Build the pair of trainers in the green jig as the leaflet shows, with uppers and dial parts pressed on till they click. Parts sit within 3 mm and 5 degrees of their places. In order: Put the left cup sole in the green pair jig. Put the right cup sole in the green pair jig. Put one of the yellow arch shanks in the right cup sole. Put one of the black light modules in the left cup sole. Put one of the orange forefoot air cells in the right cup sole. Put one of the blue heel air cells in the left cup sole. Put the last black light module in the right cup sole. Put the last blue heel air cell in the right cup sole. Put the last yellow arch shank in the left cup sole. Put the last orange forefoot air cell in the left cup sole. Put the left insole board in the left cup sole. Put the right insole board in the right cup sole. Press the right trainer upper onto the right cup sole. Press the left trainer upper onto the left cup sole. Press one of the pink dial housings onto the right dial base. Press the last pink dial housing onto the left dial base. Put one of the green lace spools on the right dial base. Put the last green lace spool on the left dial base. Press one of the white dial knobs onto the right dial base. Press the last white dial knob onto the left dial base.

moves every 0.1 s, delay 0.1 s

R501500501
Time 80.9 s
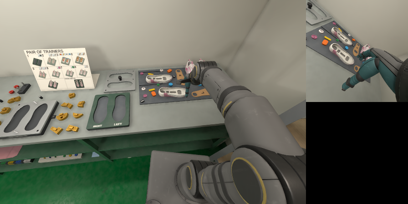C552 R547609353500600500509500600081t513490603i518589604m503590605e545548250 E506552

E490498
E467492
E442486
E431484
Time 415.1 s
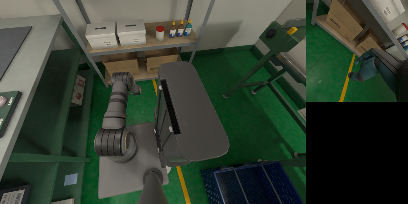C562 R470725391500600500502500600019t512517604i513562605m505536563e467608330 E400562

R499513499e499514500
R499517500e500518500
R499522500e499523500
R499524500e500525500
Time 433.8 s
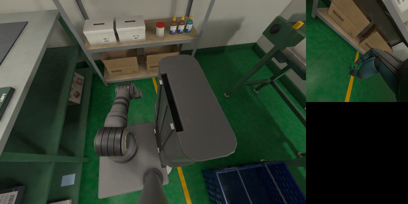C562 R470741392500600501502499600006t514525604i513551606m506538554e468625328 E400562

R500486499e501488498
R499490500e500490498
R499494500e500496500
Re500498500
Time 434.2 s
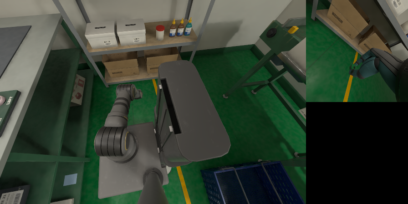C562 R470743392500600501502499600006t514525605i513551606m506538554e468628327 E400562

Rt499507498i501493498
hold
hold
E503500
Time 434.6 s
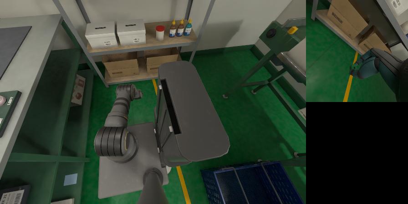C562 R470743392500600501502499600006t513525604i513551606m506538554e468628327 E400562

E518498
E543493
E575488
E605483
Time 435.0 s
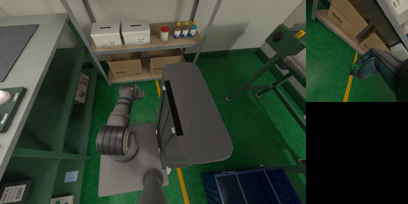C561 R480743394500600501508499600006t513525604i513551606m506538554e474628329 E404561

E631479
E650476
E660475
E661475
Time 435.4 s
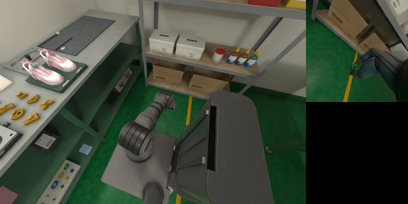C557 R563745384501600500556499583006t513525604i513551606m506538554e526630330 E433557

E654476
E637478
E613482
E582487
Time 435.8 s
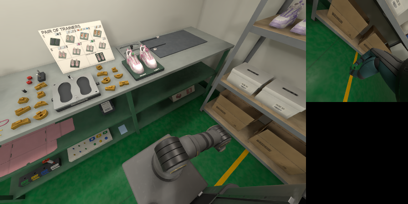C551 R646747313501600500595499531006t513525604i513551606m506538554e584632294 E471551

E549492
hold
hold
hold
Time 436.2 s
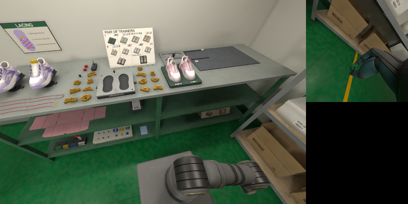C548 R664748268501600500600499502006t513525604i513551606m506538554e599633268 E488548

hold
hold
hold
R498487506500499500500
R496472513500497500500
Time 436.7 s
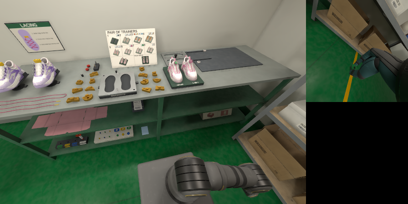C548 R664747268501600500600499502006t513525604i513551606m506538554e599632268 E488548

R495452522500495500500
R493439528500494501500t502507498
R492430533500493501500
R491428535500492501500
